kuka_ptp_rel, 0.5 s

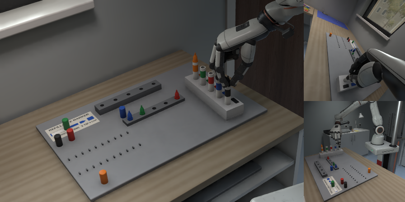R joints 14 12 113 -107 -71 92, 557 54 135, 1 14 -99, 42 90 13, 2, tips 21 55 176, 34 78 178, 9 78 177, -14 61 80, -31 60 72. Torso joints 510. Base. Camera -476 557 858, 80 -20 -56, -30 -95 -9

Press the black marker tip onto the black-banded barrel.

PTP_REL {A1 -0.02, A2 -0.92, A3 -0.37, A4 -0.24, A5 -0.93, A6 1.48}
GRIP(5.4)
SET_thumb({thumb_x -1.8, thumb_y -8.2, thumb_z 1.6})
SET_index({index_x 1.0, index_y 8.1, index_z 1.8})
SET_middle({middle_x 0.1, middle_y 4.7, middle_z 0.8})
SET_ring({ring_x 0.9, ring_y -0.7, ring_z 0.0})
